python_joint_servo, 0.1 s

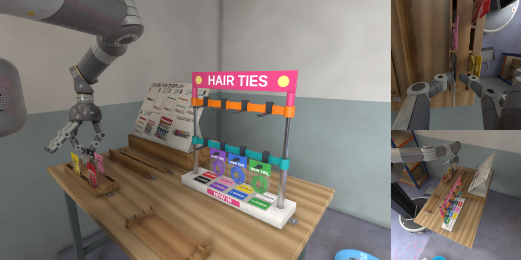R joints 9 88 69 71 -100 91 -120, 624 276 100, -15 -2 -99, -87 47 13, 13, tips 0 -19 176, 30 125 157, 0 17 178, -30 122 160. Torso joints 869. Base. Camera -41 -343 375, 93 26 -25, 26 -96 -1
arm.servo_j([0.156, 1.535, 1.199, 1.246, -1.752, 1.581, -2.100])
arm.gripper.move(0.013)
arm.move_thumb(0.000, -0.019, 0.176)
arm.move_index(0.030, 0.125, 0.157)
arm.move_middle(0.000, 0.017, 0.178)
arm.move_ring(-0.030, 0.122, 0.160)
torso.move(0.869)
base.move(0.000, 0.000, 0.000)

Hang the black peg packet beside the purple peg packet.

arm.move_thumb(0.000, -0.020, 0.176)
arm.move_index(0.030, 0.124, 0.157)
arm.move_ring(-0.030, 0.126, 0.156)
